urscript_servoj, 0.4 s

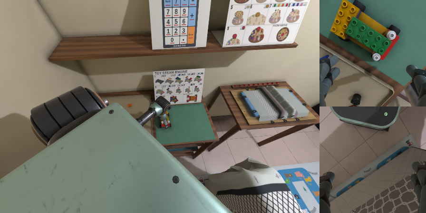R joints -29 11 64 16 -36 -23, 104 -332 687, 0 0 -100, 97 26 0, 126, tips 0 -75 146, 12 74 147, -12 74 147. L joints -4 12 93 9 -88 81, 398 324 900, 1 6 -100, -17 -98 -6, 115, tips 0 67 146, 12 -66 147, -12 -65 147. Torso joints 935. Base. Head 44 56. Camera 103 48 1685, 40 39 -83, 69 -72 0
servoj([-0.5053, 0.1921, 1.1182, 0.2830, -0.6226, -0.3973]) # right
rq_move(0) # right
set_thumb([0.000, -0.075, 0.146]) # right
set_index([0.012, 0.074, 0.147]) # right
set_middle([-0.012, 0.074, 0.147]) # right
servoj([-0.0671, 0.2178, 1.6175, 0.1553, -1.5338, 1.4067]) # left
rq_move(21) # left
set_thumb([0.000, 0.067, 0.146]) # left
set_index([0.012, -0.066, 0.147]) # left
set_middle([-0.012, -0.065, 0.147]) # left
set_torso([0.935])
set_base([0.000, 0.000, 0.0000])
set_head([0.7657, 0.9750])

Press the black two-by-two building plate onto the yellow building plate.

servoj([-0.2556, 0.5114, 1.6935, 0.4407, -1.4121, 1.3532]) # left
rq_move(76) # left
set_thumb([0.000, 0.056, 0.146]) # left
set_index([0.012, -0.049, 0.147]) # left
set_middle([-0.012, -0.048, 0.147]) # left
set_base([0.000, 0.000, -0.0002])
set_head([0.7635, 0.9751])
